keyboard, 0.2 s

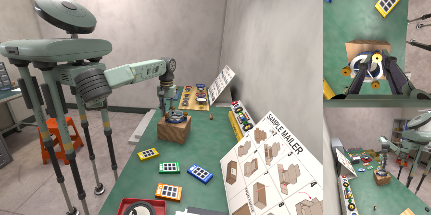R 20 373 796, 0 100 0, -94 0 33, 24. Base. Camera 533, -1 40 92, 100 2 0

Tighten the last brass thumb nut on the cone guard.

> q8 z15
